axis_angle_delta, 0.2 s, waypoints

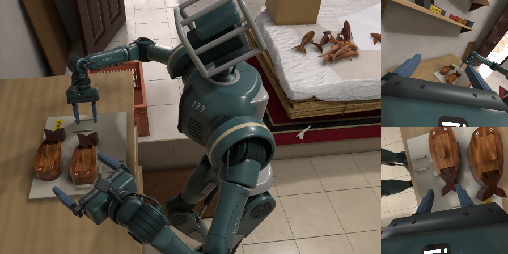R 445 -296 150, 7 42 -90, 99 -17 -1, 53. L 458 262 463, 52 -85 -8, -85 -53 8, 110. Base. Camera 394 857 1102, -22 -71 -67, -96 30 0

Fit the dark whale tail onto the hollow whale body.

done
